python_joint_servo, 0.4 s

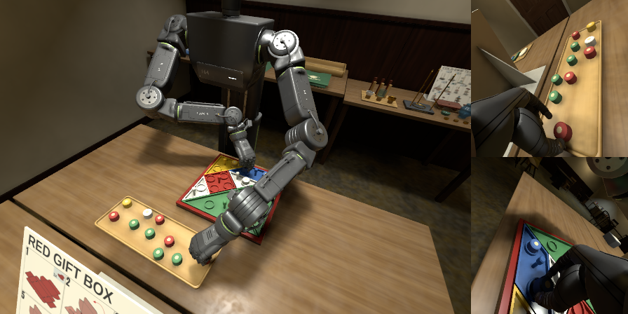R joints 54 -2 -107 107 18 -69 62, 246 195 50, 0 0 -100, 50 87 0, 13, tips 12 21 105, 13 55 105, 6 38 52, -8 35 47, -18 35 43. L joints 43 35 -44 66 72 -55 -35, 609 234 47, 0 0 -100, -71 71 0, 21, tips 13 -16 104, 12 -63 105, 6 -36 62, -8 -33 55, -18 -33 50. Torso joints 780. Base. Camera 834 388 594, -72 -30 -63, -43 90 7
right.servo_j([0.935, -0.044, -1.864, 1.873, 0.322, -1.206, 1.085])
right.gripper.move(0.013)
right.move_thumb(0.012, 0.021, 0.105)
right.move_index(0.013, 0.055, 0.105)
right.move_middle(0.006, 0.038, 0.052)
right.move_ring(-0.008, 0.035, 0.047)
right.move_little(-0.018, 0.035, 0.043)
left.servo_j([0.751, 0.618, -0.772, 1.156, 1.252, -0.954, -0.617])
left.gripper.move(0.021)
left.move_thumb(0.013, -0.016, 0.104)
left.move_index(0.012, -0.063, 0.105)
left.move_middle(0.006, -0.036, 0.062)
left.move_ring(-0.008, -0.033, 0.055)
left.move_little(-0.018, -0.033, 0.050)
torso.move(0.780)
base.move(0.000, 0.000, 0.000)

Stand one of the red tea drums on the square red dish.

right.servo_j([0.871, -0.029, -1.837, 1.849, 0.287, -1.201, 1.031])
right.gripper.move(0.000)
right.move_thumb(0.013, 0.034, 0.102)
right.move_index(0.014, 0.042, 0.102)
right.move_ring(-0.008, 0.035, 0.048)
left.servo_j([0.744, 0.605, -0.773, 1.132, 1.253, -0.939, -0.635])
left.move_index(0.012, -0.062, 0.105)
left.move_middle(0.006, -0.036, 0.063)
